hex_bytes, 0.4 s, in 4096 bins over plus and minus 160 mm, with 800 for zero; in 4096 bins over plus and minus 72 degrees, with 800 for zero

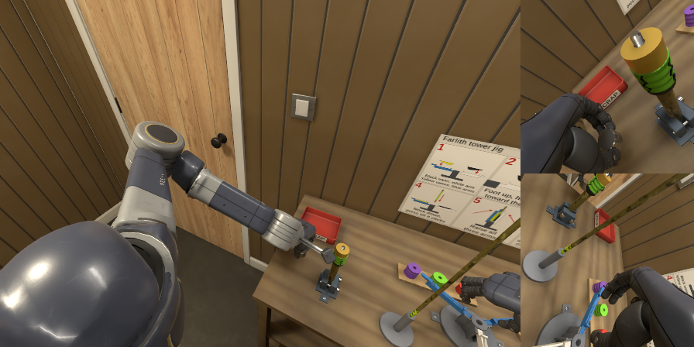R 478 521 188, 24 96 16, -54 -1 84, 46, tips 14 16 124, 23 77 125, 6 77 125, -10 40 66, -22 39 60. L 123 593 374, -1 100 0, -60 -1 -80, 24, tips 14 -28 124, 23 -66 125, 5 -67 125, -10 -43 56, -22 -42 51. Base. Camera 690, 0 63 78, 100 0 0

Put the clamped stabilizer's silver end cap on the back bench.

5C1A78B2C84A874904858800800800800800800800800800800800800800800800800801AB17FF80296EE86800800800800800800800800800800800800800800800800800800
